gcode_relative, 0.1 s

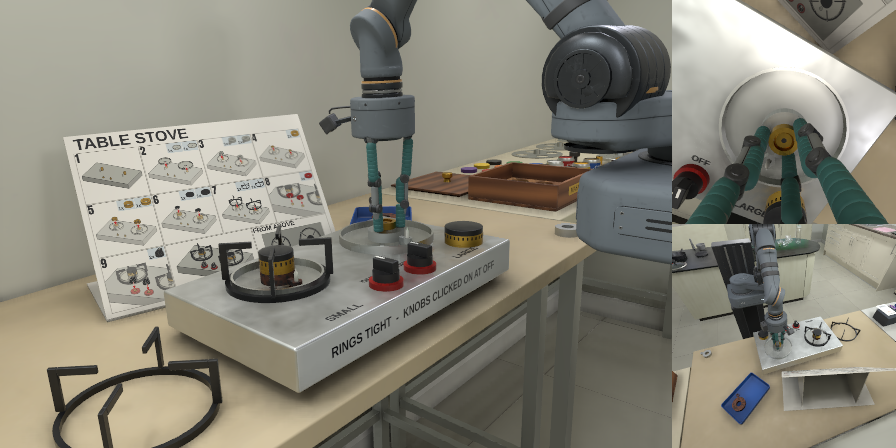R 483 108 105, 0 0 -100, 94 -33 0, 33. Camera -94 811 356, 68 -69 -27, -72 -69 -5

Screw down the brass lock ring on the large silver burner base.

G91 G1 X0.0 Y0.0 Z0.0 A0.0 B0.0 C-11.9 S0.5
